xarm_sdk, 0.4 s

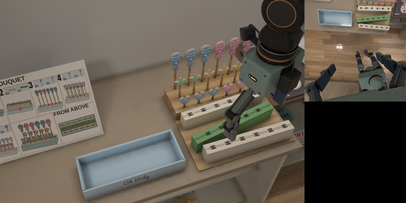R 418 111 514, 0 0 -100, 0 -100 0, 138. Base. Camera 185 535 1095, 53 -37 -76, -61 -79 -3
arm.set_servo_cartesian([418.0, 111.0, 514.5, 180.0, 0.1, 0.0])
arm.set_gripper_position(850)
base.move(0.0, 0.0, 0.0)

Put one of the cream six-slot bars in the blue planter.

arm.set_servo_cartesian([418.0, 111.2, 515.4, 180.0, 0.0, 0.0])
base.move(9.5, 3.2, -0.9)
